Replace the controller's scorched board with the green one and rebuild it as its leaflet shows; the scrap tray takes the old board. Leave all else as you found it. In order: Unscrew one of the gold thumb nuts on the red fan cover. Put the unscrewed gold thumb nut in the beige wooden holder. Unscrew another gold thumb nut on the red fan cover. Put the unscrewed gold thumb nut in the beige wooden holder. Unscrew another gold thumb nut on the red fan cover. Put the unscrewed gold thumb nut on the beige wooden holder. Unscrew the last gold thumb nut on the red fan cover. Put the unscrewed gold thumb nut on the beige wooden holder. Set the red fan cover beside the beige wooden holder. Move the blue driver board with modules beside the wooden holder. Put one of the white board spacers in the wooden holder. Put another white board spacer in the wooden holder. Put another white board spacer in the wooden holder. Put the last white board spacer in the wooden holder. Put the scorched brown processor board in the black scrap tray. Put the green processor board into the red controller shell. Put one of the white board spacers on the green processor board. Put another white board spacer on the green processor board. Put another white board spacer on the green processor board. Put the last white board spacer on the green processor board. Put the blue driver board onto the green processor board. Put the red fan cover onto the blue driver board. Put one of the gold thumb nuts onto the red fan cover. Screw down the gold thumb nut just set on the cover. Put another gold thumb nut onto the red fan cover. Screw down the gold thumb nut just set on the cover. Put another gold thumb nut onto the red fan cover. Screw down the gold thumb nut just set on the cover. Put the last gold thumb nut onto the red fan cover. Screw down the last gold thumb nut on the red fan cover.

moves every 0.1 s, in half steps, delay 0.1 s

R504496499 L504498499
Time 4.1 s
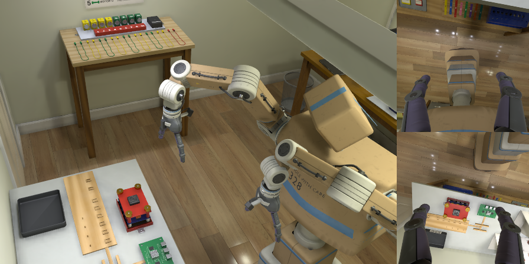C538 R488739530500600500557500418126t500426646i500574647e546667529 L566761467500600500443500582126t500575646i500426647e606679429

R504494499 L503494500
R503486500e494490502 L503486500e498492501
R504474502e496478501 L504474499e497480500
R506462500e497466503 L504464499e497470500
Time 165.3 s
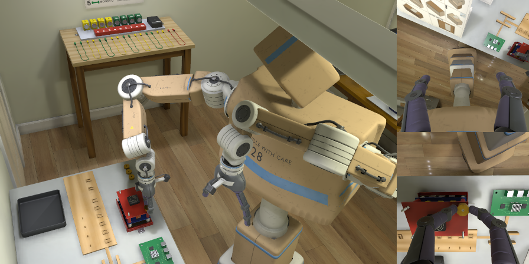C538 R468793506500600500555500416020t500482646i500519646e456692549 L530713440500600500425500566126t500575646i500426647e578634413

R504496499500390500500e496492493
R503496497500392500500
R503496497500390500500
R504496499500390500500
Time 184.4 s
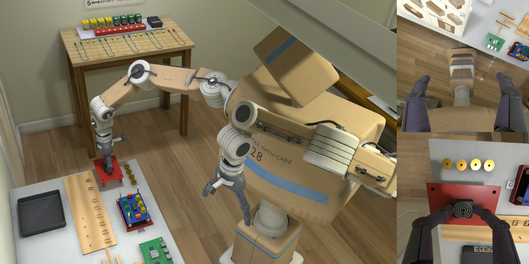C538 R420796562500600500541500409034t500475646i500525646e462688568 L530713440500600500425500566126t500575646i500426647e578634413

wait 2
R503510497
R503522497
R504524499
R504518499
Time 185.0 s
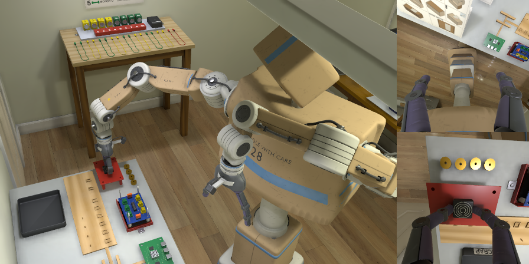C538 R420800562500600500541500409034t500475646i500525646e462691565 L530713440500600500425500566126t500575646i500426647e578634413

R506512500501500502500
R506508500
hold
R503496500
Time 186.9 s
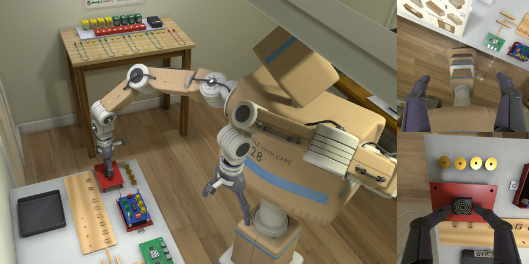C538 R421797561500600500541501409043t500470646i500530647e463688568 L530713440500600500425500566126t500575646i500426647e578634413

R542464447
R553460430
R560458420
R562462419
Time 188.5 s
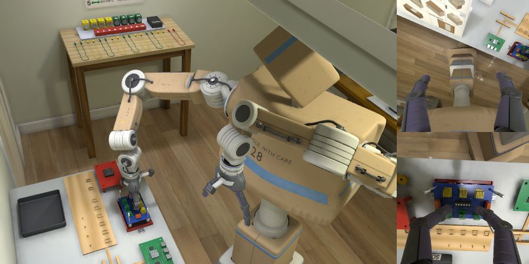C538 R453800516500600501541501409044t500470646i500530647e458694556 L530713440500600500425500566126t500575646i500426647e578634413

R503512500
hold
hold
Rt500505500i500495500
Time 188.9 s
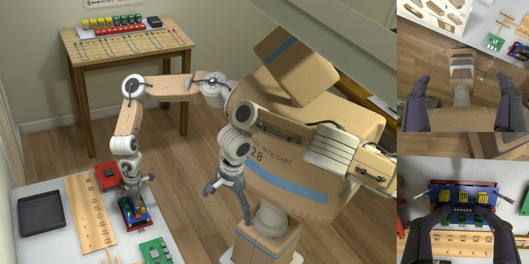C538 R453803516500600500541500409044t500470646i500530647e458695555 L530713440500600500425500566126t500575646i500426647e578634413

hold
Rt500505500i500495500
Rt500501500i500499500
Rt500507498i500490497
Rt500513496i500480494
R503494500t500517494i500475490
R503478500i500476491
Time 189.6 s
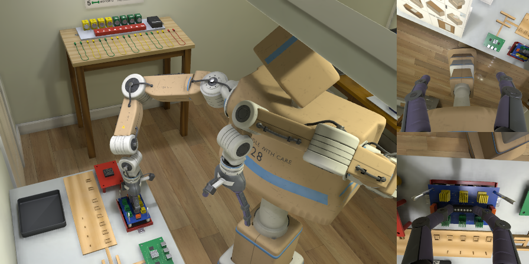C538 R453803516500600500541500409035t500474646i500525646e458695555 L530713440500600500425500566126t500575646i500426647e578634413

R503458500t500517494i500475491
R503442500
R502432499
R503434497
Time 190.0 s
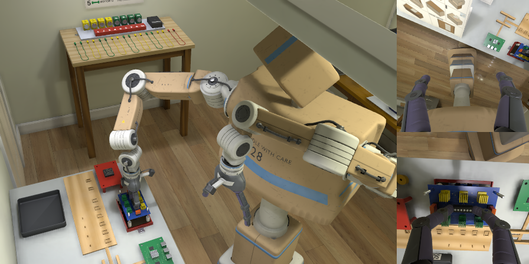C538 R453794516500600500541500409034t500474646i500525646e459690559 L530713440500600500425500566126t500575646i500426647e578634413

R503440495
R499462477
R497480454
R493490426
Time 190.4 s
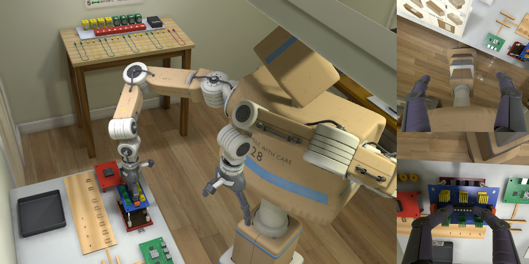C538 R452784513500600500541500409034t500474646i500525646e457688557 L530713440500600500425500566126t500575646i500426647e578634413

R492494406e477510411
R491496396
R490496397
R490496394498500501500
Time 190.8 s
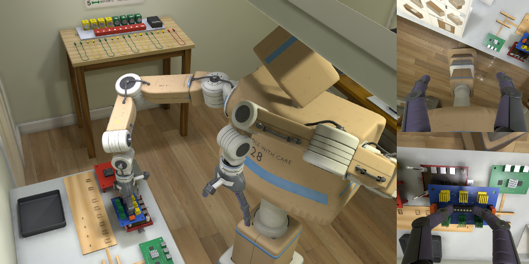C538 R450783492500600501541500409034t500474646i500525646e454691536 L530713440500600500425500566126t500575646i500426647e578634413

R491500396
R492516403
R493534410
R492552422
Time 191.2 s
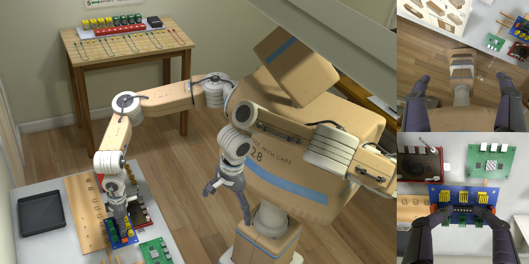C538 R447786470501600500541500409034t500474646i500525646e457694514 L530713440500600500425500566126t500575646i500426647e578634413

R492564427
R495560443
R497546457
R500524476
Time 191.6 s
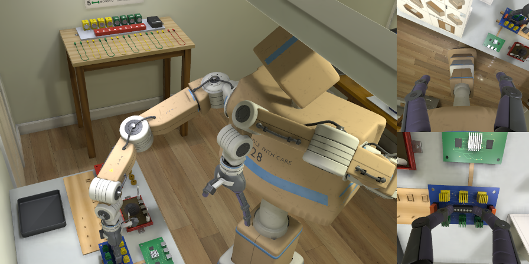C538 R445800455501600500541500409034t500474646i500525646e469703493 L530713440500600500425500566126t500575646i500426647e578634413

hold
hold
hold
hold
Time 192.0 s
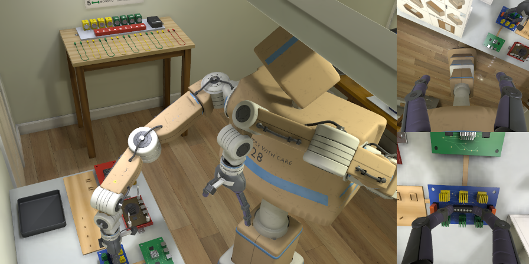C538 R445802453500600500541500409034t500474646i500525646e471703492 L530713440500600500425500566126t500575646i500426647e578634414

R504494502
R504502502
R505514503
R507522505e533522474
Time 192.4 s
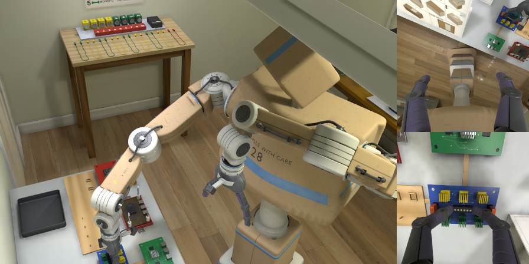C538 R445803453500600500541500409034t500474646i500525646e473705490 L530713440500600500425500566126t500575646i500426647e578634413

R505518506e536522474
R505512503e533520477
R505508503
R505504503
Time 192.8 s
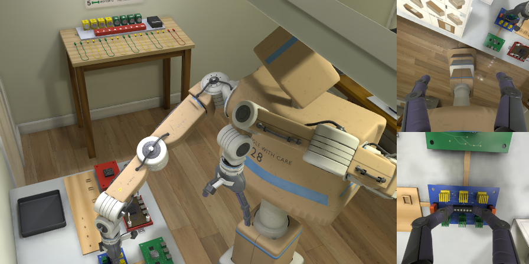C538 R445808453500600500541500409034t500474646i500525646e479709486 L530713440500600500425500566126t500575646i500426647e578634413

hold
hold
hold
R507494505
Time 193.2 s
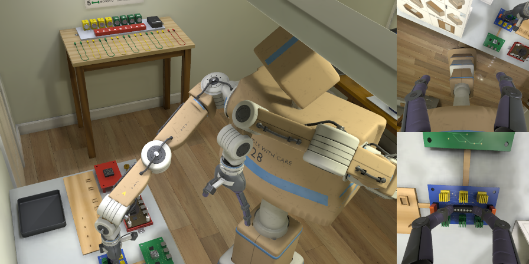C538 R445809453500600500541500409034t500475646i500525646e480710485 L530713440500600500425500566126t500575646i500426647e578634414

Rt500513496i500481494
Rt500504499i500494499
Rt500499500i500501500
Rt500497500i500503500
Rt500497500i500503500
hold
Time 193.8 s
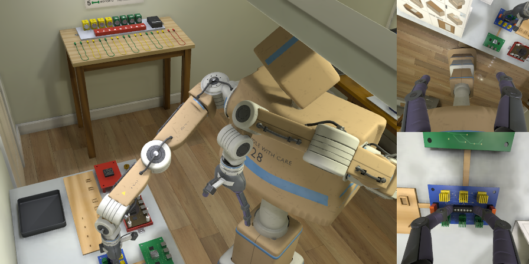C538 R445809453500600500541500409039t500472646i500528647e480710485 L530713440500600500425500566126t500575646i500426647e578634413

R507492505
R507478505500502500500e475482514
R507462508
R507454517500500500500t500499500i500501500
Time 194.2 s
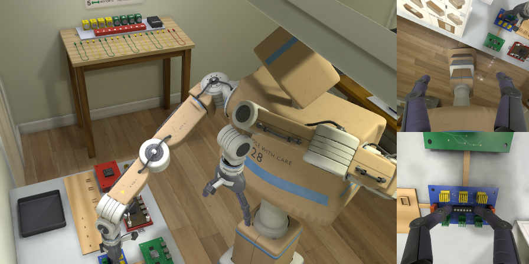C538 R445807453500600500540500409042t500471646i500529646e474706490 L530713440500600500425500566126t500575646i500426647e578634413

R507454529
R511458549
R514454568
R518452580
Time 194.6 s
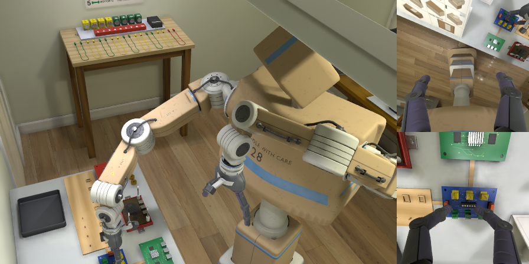C538 R446798461499600500540500409043t500470646i500530646e460700508 L530713440500600500425500566126t500575646i500426647e578634413

R517454586
R517454586e475470586
R517456586
R517470589
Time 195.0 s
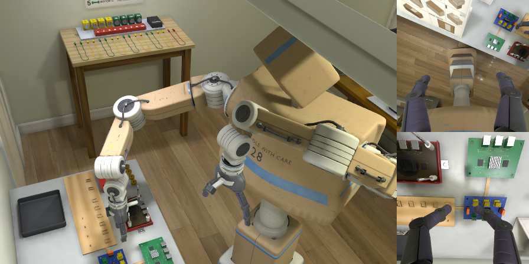C538 R448788479499600499541500409043t500470646i500530646e454694530 L530713440500600500425500566126t500575646i500426647e578634413

R516484587
R515492577
R512496559
R508498530
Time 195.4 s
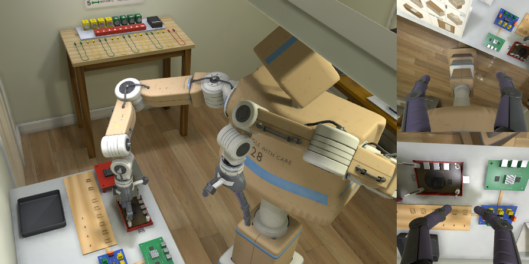C538 R451785497499600500541500409043t500470646i500530646e455691545 L530713440500600500425500566126t500575646i500426647e578634413

R505496509
hold
hold
hold
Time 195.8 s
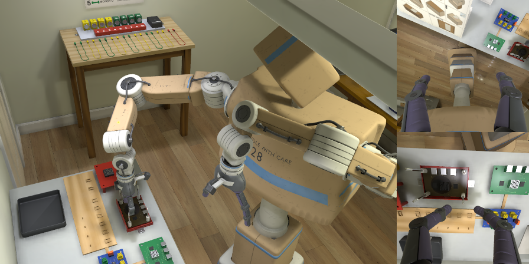C538 R451785499500600500541500409043t500470646i500530646e455691546 L530713440500600500425500566126t500575646i500426647e578634413

hold
R503498503
hold
R503496503
